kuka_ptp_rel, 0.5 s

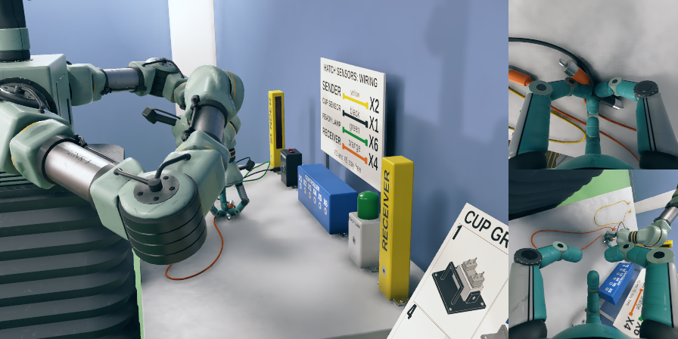R joints 66 55 -51 133 137 -79 53, 331 -83 248, -13 77 -63, 76 48 43, 34, tips 0 -25 133, 22 12 133, -22 12 133. L joints 88 48 -112 110 -125 83 12, 446 257 0, 0 4 -100, 87 -49 -2, 7, tips 0 11 132, 10 -5 130, -10 -6 132. Torso joints 398. Base. Camera 241 -1176 530, 19 94 -27, 98 -20 -3

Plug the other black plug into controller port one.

R: PTP_REL {A1 0.00, A2 0.05, A3 0.02, A4 0.15, A5 -0.05, A6 0.06, A7 0.07}
R: GRIP(34.4)
L: PTP_REL {A1 2.70, A2 0.75, A3 0.51, A4 1.66, A5 1.30, A6 2.35, A7 -0.90}
L: GRIP(1.2)
L: SET_thumb({thumb_x 0.0, thumb_y 2.6, thumb_z 2.4})
L: SET_index({index_x 2.8, index_y -1.8, index_z 3.0})
L: SET_middle({middle_x -4.0, middle_y -2.0, middle_z 3.9})
